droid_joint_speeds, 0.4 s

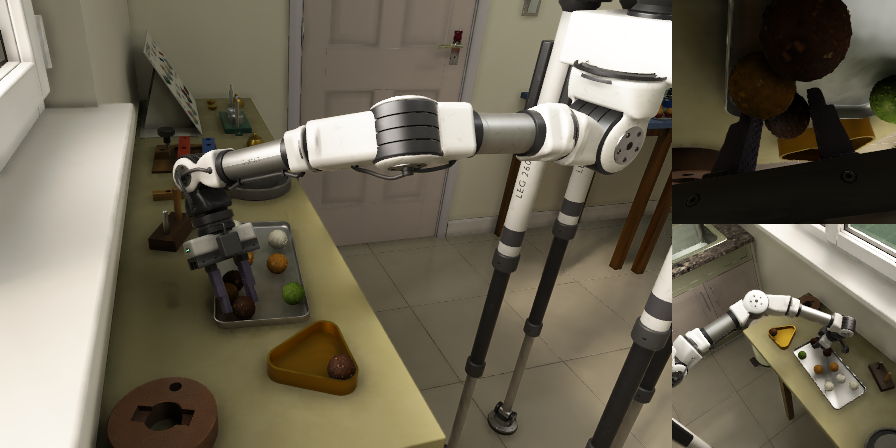R joints 14 97 121 61 80 98 22, 739 -295 829, 1 55 -84, -100 3 1, 38. Torso joints 640. Camera 1079 306 1352, -59 -65 -48, -76 65 6

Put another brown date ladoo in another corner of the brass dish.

[-0.29, 0.11, -0.17, 0.38, -0.03, -0.30, -0.13, 0.66, 0.000]
